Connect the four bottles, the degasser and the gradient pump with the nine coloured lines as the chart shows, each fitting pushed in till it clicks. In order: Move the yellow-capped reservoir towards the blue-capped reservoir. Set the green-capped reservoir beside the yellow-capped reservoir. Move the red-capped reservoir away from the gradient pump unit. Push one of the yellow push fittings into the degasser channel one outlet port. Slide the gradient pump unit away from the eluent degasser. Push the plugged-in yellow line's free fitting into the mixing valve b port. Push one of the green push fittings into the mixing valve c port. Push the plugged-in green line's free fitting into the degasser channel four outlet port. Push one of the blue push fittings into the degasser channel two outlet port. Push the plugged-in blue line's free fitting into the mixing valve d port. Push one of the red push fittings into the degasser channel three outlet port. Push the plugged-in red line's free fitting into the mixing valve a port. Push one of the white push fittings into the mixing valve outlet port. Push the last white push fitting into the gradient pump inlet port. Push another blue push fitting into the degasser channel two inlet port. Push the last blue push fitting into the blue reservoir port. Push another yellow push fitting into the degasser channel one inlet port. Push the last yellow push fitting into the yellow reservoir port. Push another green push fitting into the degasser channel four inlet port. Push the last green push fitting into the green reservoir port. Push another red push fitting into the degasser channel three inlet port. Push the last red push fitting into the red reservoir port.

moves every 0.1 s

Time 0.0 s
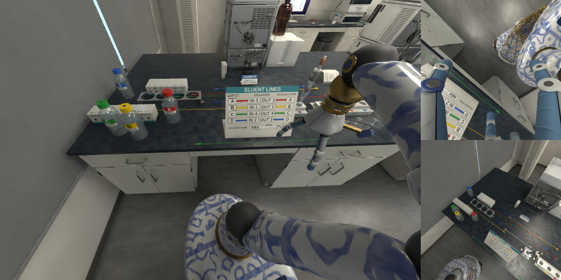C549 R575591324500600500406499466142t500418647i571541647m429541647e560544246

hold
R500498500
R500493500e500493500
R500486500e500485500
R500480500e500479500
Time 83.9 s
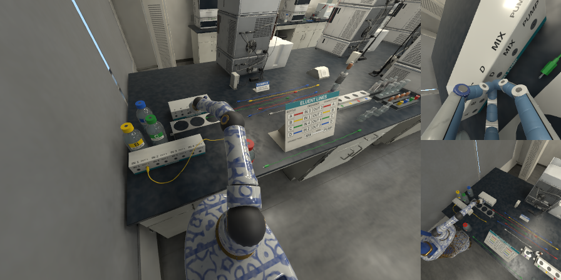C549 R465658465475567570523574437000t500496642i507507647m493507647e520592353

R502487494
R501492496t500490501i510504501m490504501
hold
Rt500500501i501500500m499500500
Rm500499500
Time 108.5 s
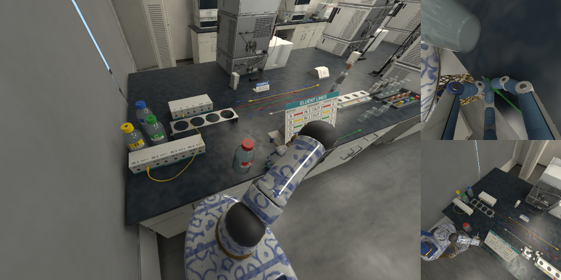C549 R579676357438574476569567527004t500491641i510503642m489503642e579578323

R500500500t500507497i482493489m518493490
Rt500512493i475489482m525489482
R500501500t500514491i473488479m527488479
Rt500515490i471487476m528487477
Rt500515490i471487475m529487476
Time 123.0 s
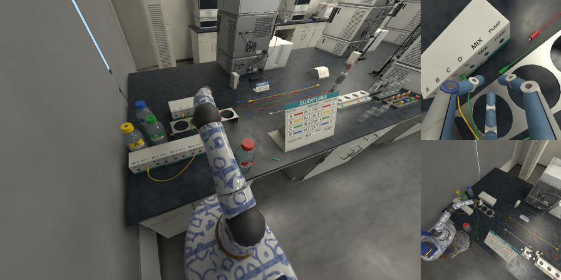C549 R485651453491584553565546439030t500477647i520512647m480512647e495576342

R542493486490477480500
R541495487489476481500
R541496486488475482500
R541497485487475484500
R541498485487474485500
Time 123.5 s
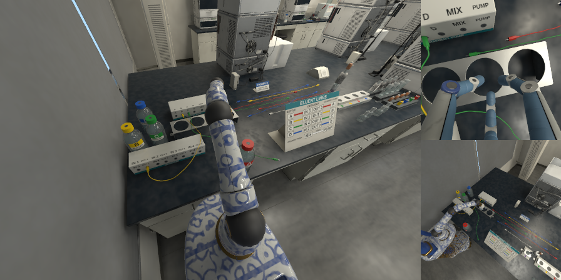C549 R506649446500594533595511470030t500478647i520512647m480511647e505575344

R540499485488472487500
R539500485488471489500
R539501485488471491500
R537501485489471492500
R535501484491470494500
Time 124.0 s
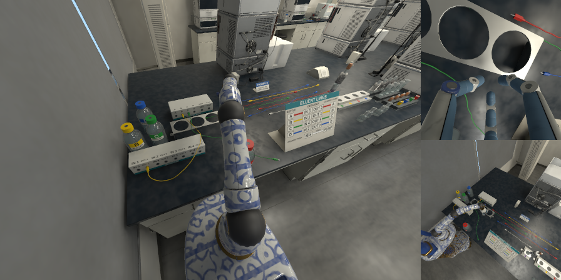C549 R525649438505599516598493517030t500478647i520512647m480511647e516577347

R533501483492469495500
R532502482493468495500
R531503482494468496500
R529503482495468496500
R527503481495468495500
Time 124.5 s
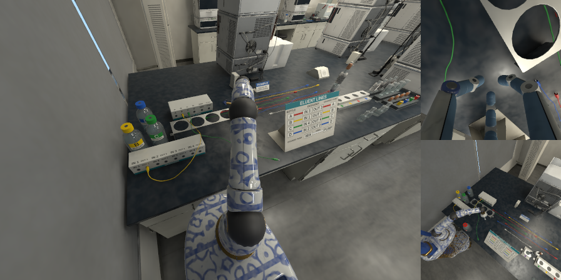C549 R543651428506600507567490574030t500478647i520512647m480511647e525572345

R525504480495468494500
R524504480496468494500
R522504480496468493500
R520503479495468491500
R519504478494469490500
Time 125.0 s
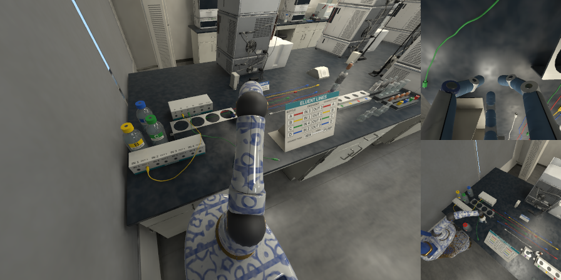C549 R555653417516599506513492599030t500478647i520512647m480511647e529564339

R518504477492470489500
R517504477490471488500
R515504477489471487500
R514504476488472487500
R513503476486473487500
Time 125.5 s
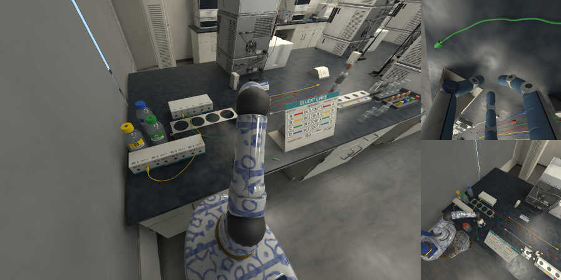C549 R564655404535594501461513591030t500478647i520512647m480511647e527558334

R512503476484474487500
R512504475482475487500
R511504475480476488500
R511505474479477489500
R512506471478478490500
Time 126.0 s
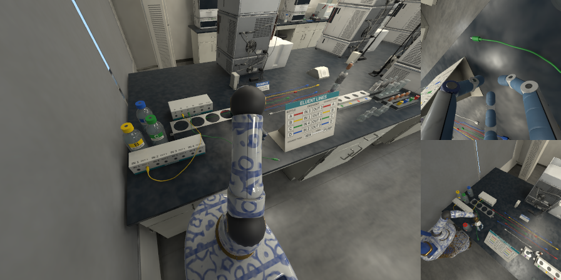C549 R571657390555583492433550554030t500478647i520512647m480511647e523556332

R514507468477479492500
R515509467479482494500
R514512468484486496500
R513514473490492498500e504500500
R511515479495497499500e506502502
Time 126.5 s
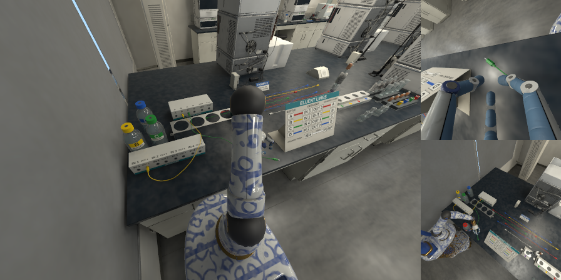C549 R579663374565575485428566519030t500478647i520512647m480511647e523555332

R509514487
R505510494
R502505498500500500500
hold
hold
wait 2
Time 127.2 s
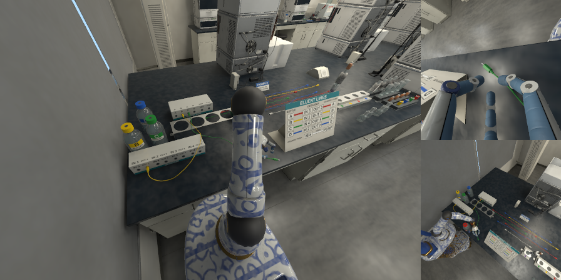C549 R581667371565574484428567518030t500478647i520512647m480511647e524556333

R509500498
R519501495500501500500
R527504492500503500500
R529508492499504500500
R522514494499504500500
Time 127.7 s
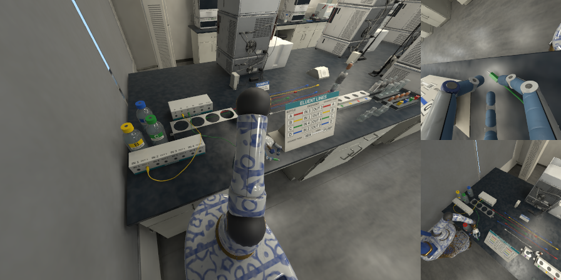C549 R591668369564574481428567521030t500478647i520512647m480511647e528558335

R513517496500504500500
R505516498
R502512500
R500508500
R500505500
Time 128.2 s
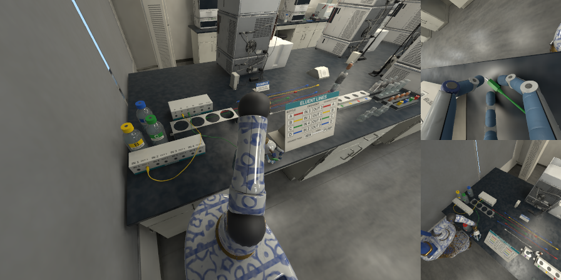C549 R594675368563574479429567523029t500478647i520511647m480510646e530564339

Ri500501500
hold
R500502499t500503500i497501501m502501501
Rt500504498i496500499m504500499
R500502500t500511496i488495495m512495495
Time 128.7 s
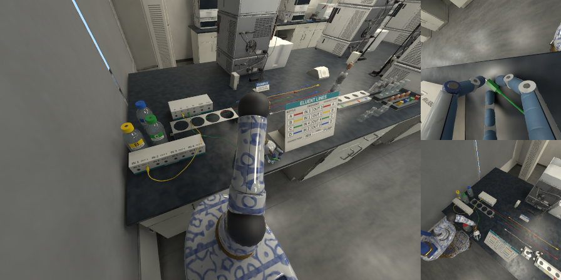C549 R594676368564574479429567523024t500480647i518508646m482508646e530564339

Rt500517492i480491489m520491489
R500501500
Rt500510495i486493492m514493492
Rt500510494i480491486m521492486
R500500500t500513492i476489482m525489482
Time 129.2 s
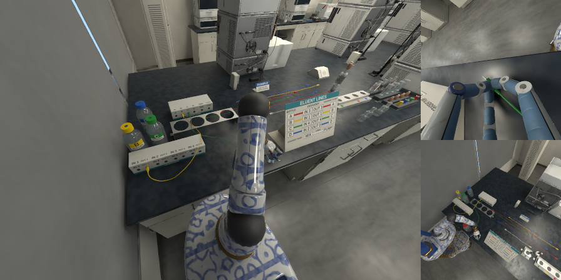C549 R594677368563574479429567523002t500494640i510503642m489503642e530564339

Rt500515489i472487477m528487477
R500501500t500515489i472487476m528487476
Rm529487476
R500501500
hold
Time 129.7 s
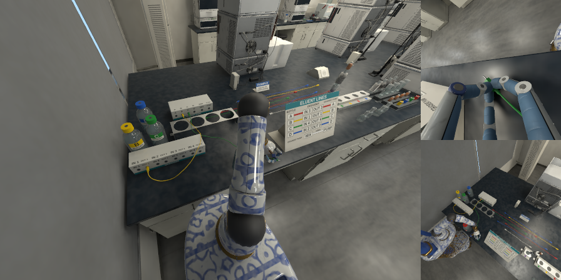C549 R594677368564574479429567523001t500496639i510503642m489502643e530565339

R500502500
hold
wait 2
R500499500
R500493500e500492500
R501484499e500484501
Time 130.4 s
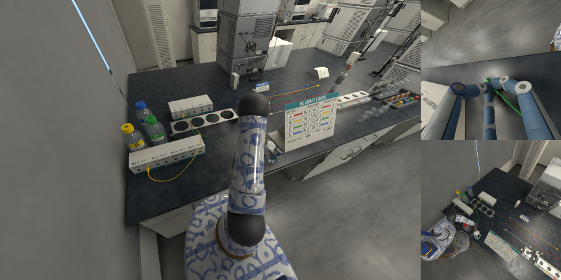C549 R594677368564574479429567523001t500496639i510502642m490502643e530566339

R500476499e500477500
R500473500e500475498
R500474500e500476498
R500478500e501478499
R500480500e501480501
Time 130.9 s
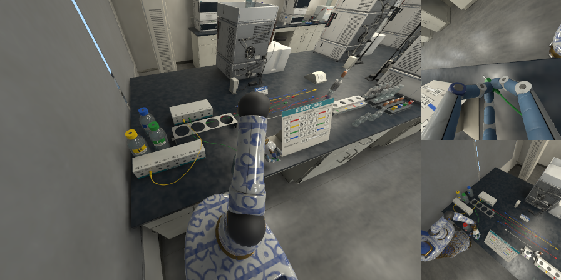C549 R594676368563574479429567523001t500496639i510502642m490502643e530565339

R500485500e500483504
R500493500
hold
R500500500
hold
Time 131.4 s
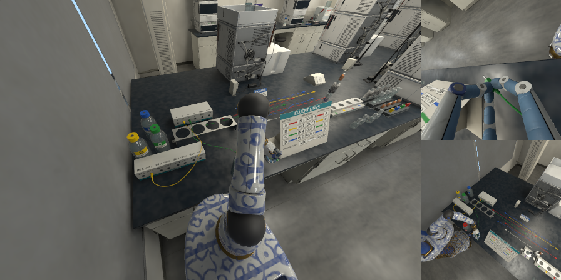C549 R594677368563574479429567523001t500496639i510502642m490502643e530565340

R500499500
hold
R499499500
R498500500 B500499500
R497500499 B500497500
R496500499 B499496500
R495499499 B499495500
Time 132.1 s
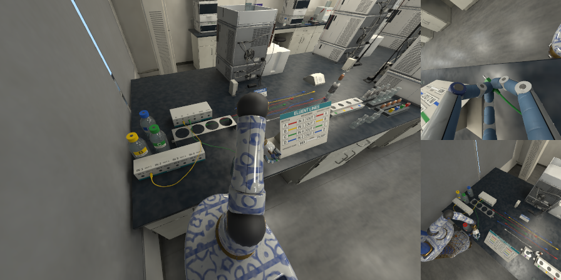C549 R593677367564574479429567523001t500496639i510502642m490502643e530564339

R494499498 B499494500
R493500498 B499493500
R492500498 B499492500
R491499498 B499490500
R490500498 B499489500
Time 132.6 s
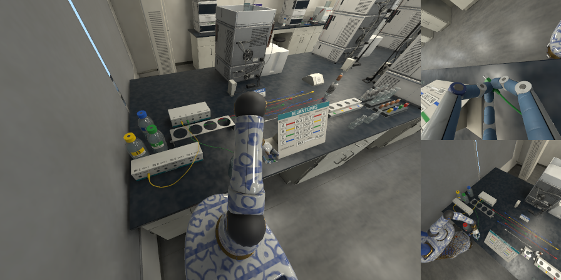C549 R589677367564574479429567523001t500496639i510502642m490502643e527563339

R489500498 B499489500
R488500497 B499488500
R487500496 B498487500
R487500496 B498486500
R486499497 B498486500
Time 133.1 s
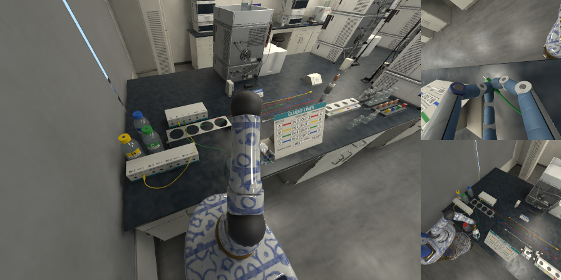C549 R583677365564574479429567523001t500496639i510502642m490502643e524562338

R485500497 B498485500
R485500497 B498484500
R485500496 B498484501
R484500496 B498484501
R483499496 B498483500
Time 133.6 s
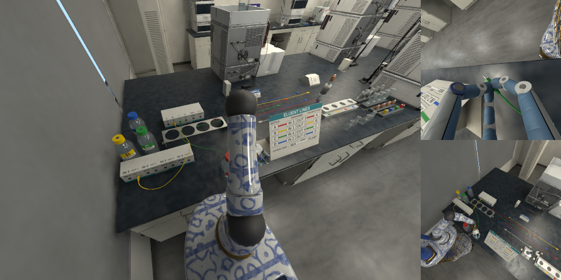C549 R575677363564574479429567523001t500496639i510502642m490502643e520561337

R483500496 B498483500
R483500496 B498482500
R482500496 B498482500
R483500496 B498482500
R484500496 B498483500
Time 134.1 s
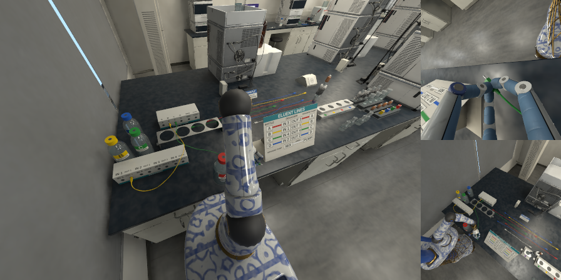C549 R565677361564574479429567523001t500496639i510502642m490502643e515560335

R483499496 B498483500
R483500496 B498483500
R484500496 B498483500
R484500496 B498484500
R484500496 B498484500
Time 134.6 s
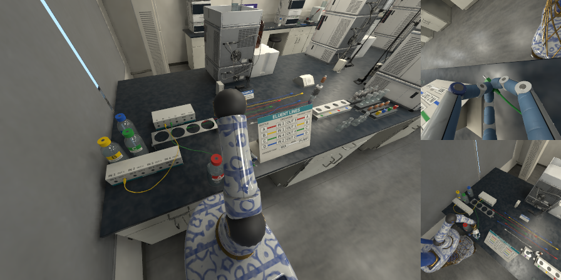C549 R557677359564574479429567523001t500496639i510502642m490502643e510559334

R485500496 B498484500
R486500497 B498485500
R486500497 B498486500
R486499497 B498487500
R488499497 B498487500
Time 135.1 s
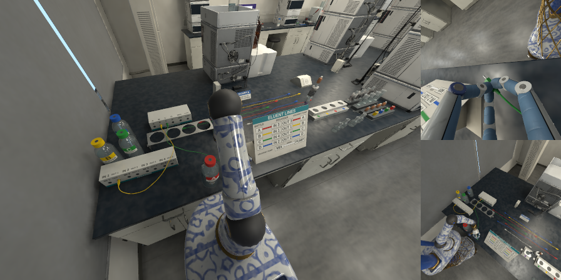C549 R549677357564574479429567523001t500496639i510502642m490502643e507558333

R489500497 B499488500
R490500498 B499489500
R490500498 B499490500
R491500498 B499491500
R492500498 B499492500
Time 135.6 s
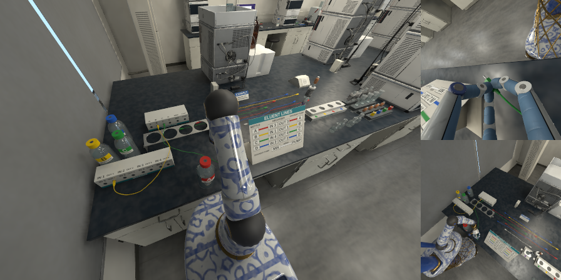C549 R544677356564574479429567523001t500496639i510502642m490502643e505558332

R493500499 B499493500
R494499498 B499494501
R496499499 B499495500
R496500499 B500496500
hold
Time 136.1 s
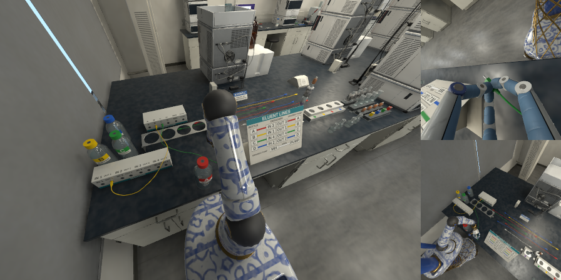C549 R541677355564574479429567523001t500496639i510502642m490502643e503558331

B500499500
hold
hold
hold
hold
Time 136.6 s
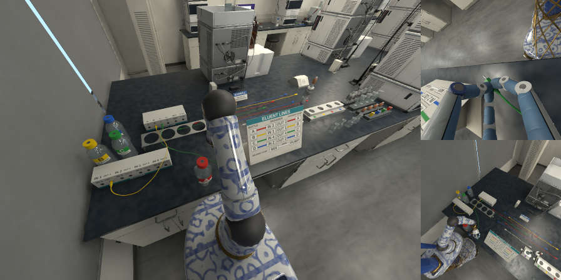C549 R541677355564574479429567523001t500496639i510502642m490502643e504558331

hold
R492495505
R481490510500498501500
R470485514498494505500
R464481517497489508500
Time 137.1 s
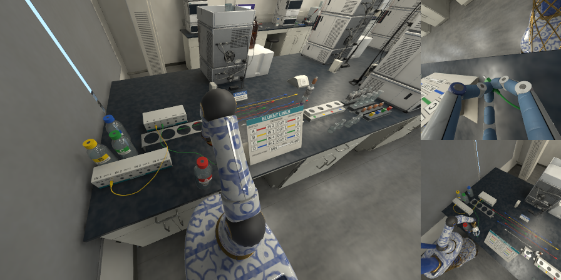C549 R531673359561577481425564518001t500496639i510502642m490502643e503556329

R460479519496483511500
R457480519496478513500
R456481516496475514500
R455482514497473514500
R455484512498472513500
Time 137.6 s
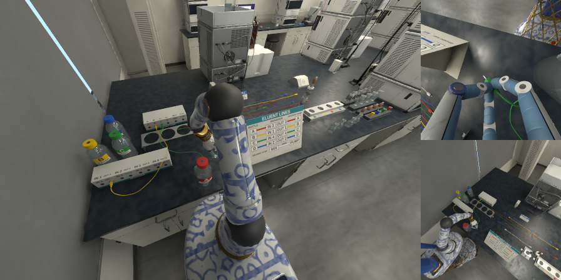C549 R508663369546589499413545478001t500496639i510502642m490502643e505548321

R455486510499472512500
R455488507501472511500
R455491504502471509500
R455494501503470508500
R455497498504470507500
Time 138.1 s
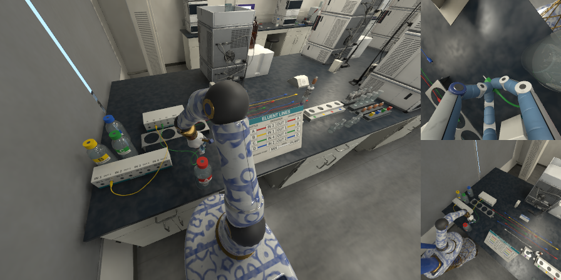C549 R483658372525595521431532436001t500496639i510502642m490502643e506543314

R457500493506470506500
R459503490507469505500
R461506487509470503500
R463509486510471502500
R467511484510474501500
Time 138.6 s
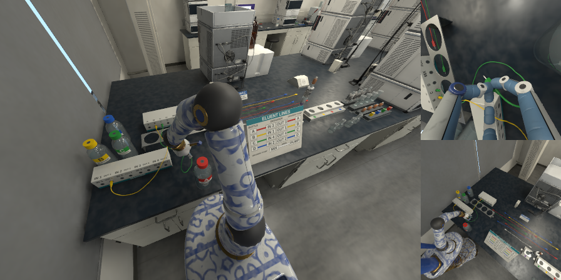C549 R461661366502591542471541413001t500496639i510502642m489502643e501541308

R473512483509478500500
R479512484509481499500
R482512486508484499500
R484512486508485499500
R483514484509484498500
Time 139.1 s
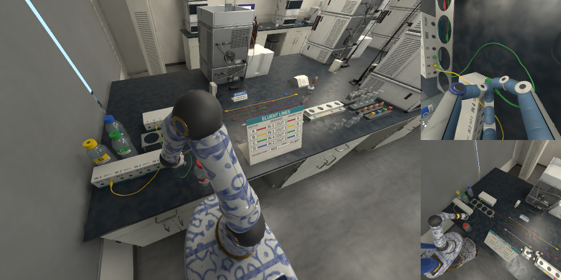C549 R451668359489584554501554416000t500496638i510502642m489502643e491543304

R479519479511482497500
R474525476513481497500
R471530476511483498500
R471532481508488499500
R477527492505494499500
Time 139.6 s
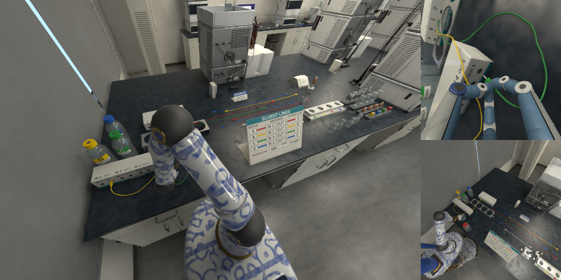C549 R437682348477574563525567430000t500497638i510502642m490502643e476555310

R483521503
R489513508
R494507509
hold
R500500502
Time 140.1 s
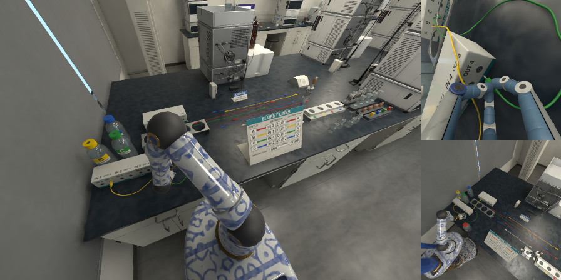C549 R433687351477573564526568431000t500497638i510503643m490502643e470562313

hold
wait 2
R502498506500498500500
R503496511500496500500
R501497510
R498500506500498501500
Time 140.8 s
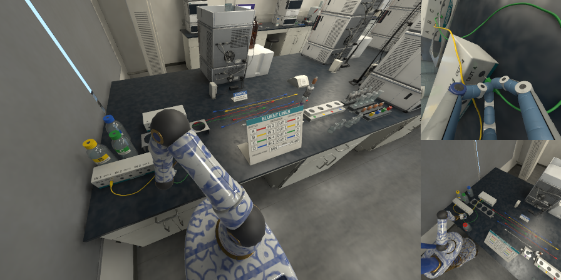C549 R433686354475574563528568432000t500497638i510503643m490502643e472561315

R497502504
R498502503
R499501503
R499499503
R499499503
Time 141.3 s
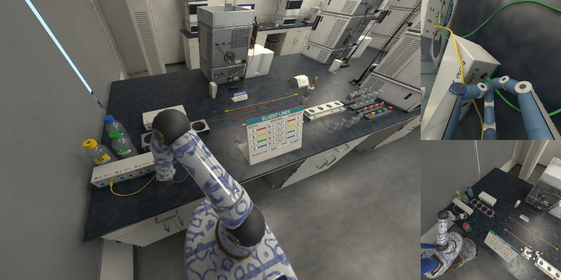C549 R432687356473573563528568432000t500497638i510503643m490502643e473562316

hold
hold
hold
R499499503
R498499506
R498500508
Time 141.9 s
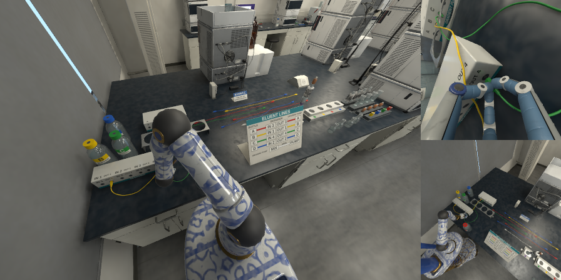C549 R432686357473573562528568432000t500497638i510503642m489502643e473562316

R498500508t500512492m529487475
R498499508501501500500
R498499508
R498500507
hold
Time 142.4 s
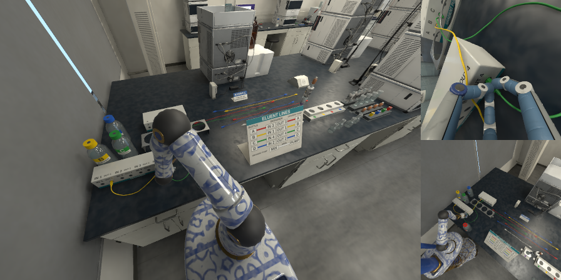C549 R431687359474574563528568432000t500498638i510504643m489503643e473563317

hold
R500500502t500506496i476489482m524489481
R500500500500500500500t500501500i483492489m518493488
R500500500t500497502i488495493m513496492
R500498499t500496503i490496494m511497494
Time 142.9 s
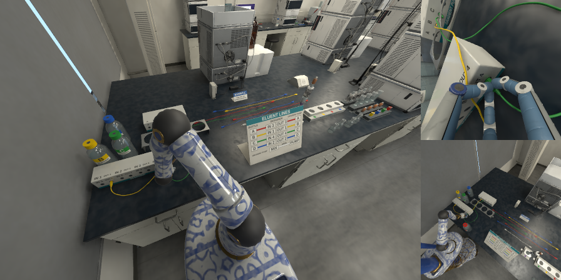C549 R431687359474574562528568432001t500496639i510503643m489503643e473563316

R502491496t500493504i494499497m506500497
R503480492t500488505i503504501m498505501
R504465489t500484506i508507503m493508503
R505455488t500487504i512508505m488508505
R504447492m491505503
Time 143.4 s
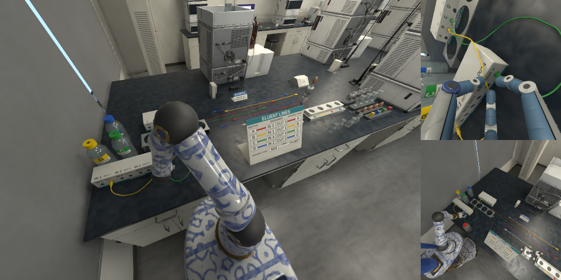C549 R432674355474573563528568432021t500480646i516509645m484509646e479552308

R503442495
R501441498
R500445499
R500453500
R500462500
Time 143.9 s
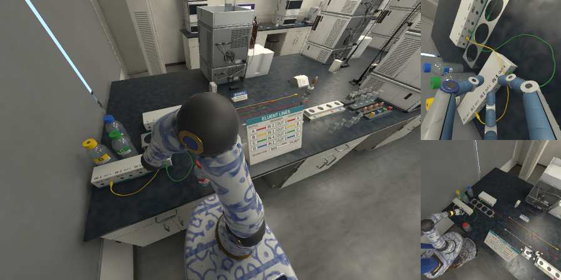C549 R433643354473573562528568432030t500477647i520511647m480511647e496537291

R500471501
R500479500
R500486500
R500491500
R500495501
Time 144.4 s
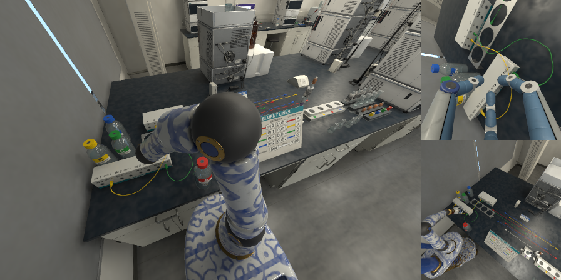C549 R433634354473573562528568432030t500477647i520511647m480511647e503534286

hold
R500500500
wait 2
B500496500
B500488500
B500480500
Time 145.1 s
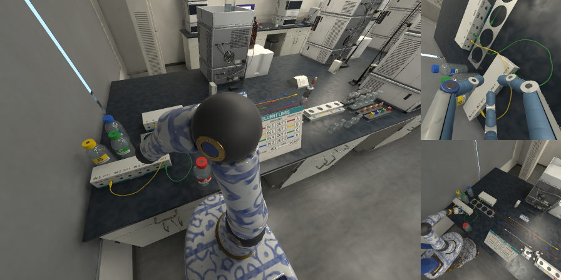C549 R433634354474574562528568432030t500477647i520511647m480511647e504534286

R502499501500500500500 B499472500
B499465500
B499458500
B500453500
B500448501
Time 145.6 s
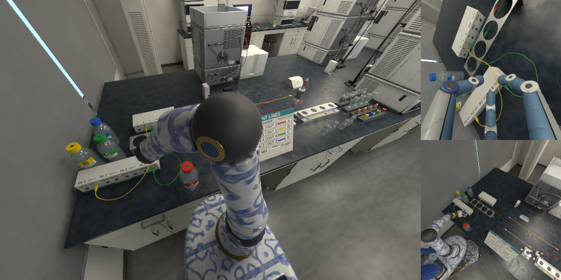C549 R433634354474574563528568432030t500477647i520511647m480511647e503534286

B499444501
B499441500
B499439500
B499440500
B499441500
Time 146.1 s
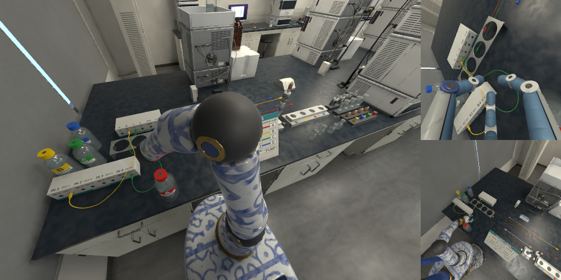C549 R433634354474574562528568432030t500477647i520511647m480511647e503534285

R500500499 B499444501
B499447501
B499452500
B499458500
B500464500
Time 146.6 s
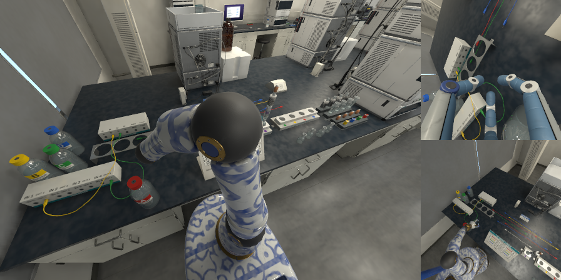C549 R433634354474574562528568432030t500477647i520511647m480511647e503534285

B500471500
B500480500
B500489500
B501496500
B508498500
